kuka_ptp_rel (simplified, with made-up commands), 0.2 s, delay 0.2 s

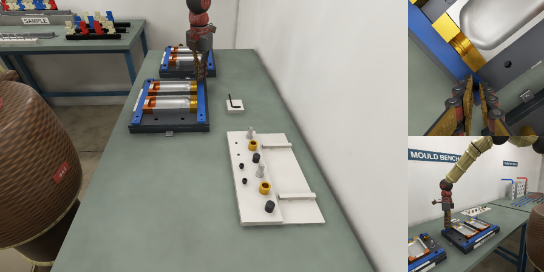R joints -43 41 25 69 6 42 158, 536 499 68, -1 9 -100, -87 50 5, 10. Torso joints 319. Camera 629 -333 481, -7 74 -67, 100 9 -1

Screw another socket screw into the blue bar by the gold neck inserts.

PTP_REL {A1 -0.03, A2 0.02, A3 -0.01, A4 -0.03, A5 -0.03, A6 0.02, A7 0.06}
GRIP(24.6)
